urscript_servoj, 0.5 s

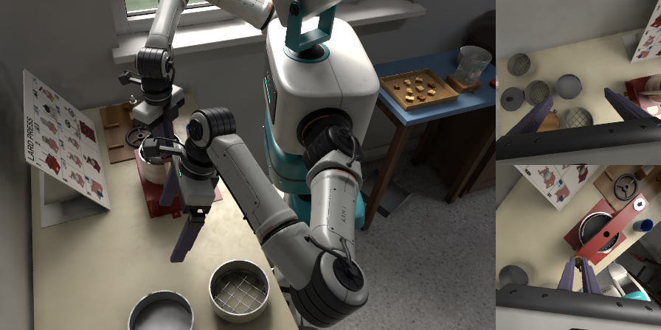R joints 117 9 -109 96 -64 75 116, 404 11 238, 0 0 -100, -60 -80 0, 16. L joints 117 76 -89 136 -85 98 71, 369 309 312, 34 7 -94, 21 -98 0, 128. Torso joints 375. Base. Camera 284 798 997, -8 -69 -72, -100 8 4
servoj([2.0444, 0.1625, -1.8979, 1.6711, -1.1129, 1.3048, 2.0177]) # right
rq_move(223) # right
servoj([2.0506, 1.3351, -1.5612, 2.3666, -1.4825, 1.7074, 1.2308]) # left
rq_move(0) # left
set_torso([0.375])
set_base([0.000, 0.000, 0.0000])

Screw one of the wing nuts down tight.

servoj([2.1033, 0.1415, -1.9655, 1.6730, -1.0504, 1.2458, 2.4571]) # right
rq_move(255) # right
servoj([2.0501, 1.3360, -1.5615, 2.3675, -1.4831, 1.7066, 1.2306]) # left
set_base([0.000, 0.000, -0.0001])
